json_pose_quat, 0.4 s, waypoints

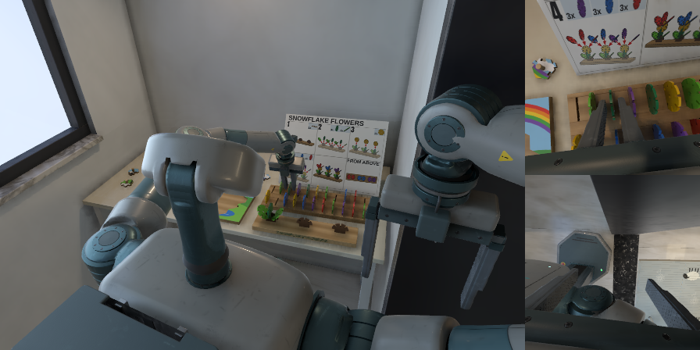R 186 -277 421, 0 0 -100, 0 -100 0, 128. L 844 201 50, 34 5 -94, 15 -99 0, 22. Base. Camera -216 -247 845, 74 40 -54, 44 -89 -5
{"right": {"position": [0.186, -0.277, 0.421], "rotation": [0.001, -1.000, 0.000, 0.001], "gripper": 0.128}, "left": {"position": [0.844, 0.201, 0.050], "rotation": [0.012, -0.982, -0.074, -0.171], "gripper": 0.022}, "base": [0.000, 0.000, 0.000]}

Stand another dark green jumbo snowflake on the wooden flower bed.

{"right": {"position": [0.185, -0.278, 0.421], "rotation": [0.000, -1.000, 0.000, 0.001]}, "left": {"position": [0.844, 0.201, 0.044], "rotation": [0.011, -0.982, -0.074, -0.173]}, "base": [0.000, 0.000, 0.001]}
